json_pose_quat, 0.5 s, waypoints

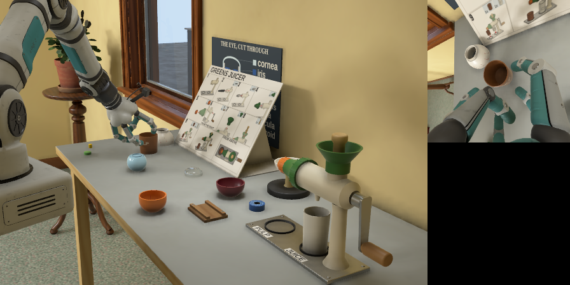R 715 383 78, 67 3 -74, -74 -4 -67, 60, tips 0 28 100, 46 -15 147, 25 35 147, -25 35 147, -47 -15 147. Base. Camera -332 -934 532, 70 66 -28, 69 -73 0
{"arm": {"position": [0.715, 0.383, 0.078], "rotation": [0.257, -0.677, 0.643, -0.249], "gripper": 0.060, "thumb": [0.000, 0.028, 0.100], "index": [0.046, -0.015, 0.147], "middle": [0.025, 0.035, 0.147], "ring": [-0.025, 0.035, 0.147], "little": [-0.047, -0.015, 0.147]}, "base": [0.000, 0.000, 0.000]}

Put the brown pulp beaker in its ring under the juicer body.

{"arm": {"position": [0.742, 0.384, 0.047], "rotation": [0.260, -0.676, 0.643, -0.249], "gripper": 0.059, "thumb": [0.000, 0.028, 0.101], "index": [0.047, -0.015, 0.147], "ring": [-0.025, 0.034, 0.147]}}
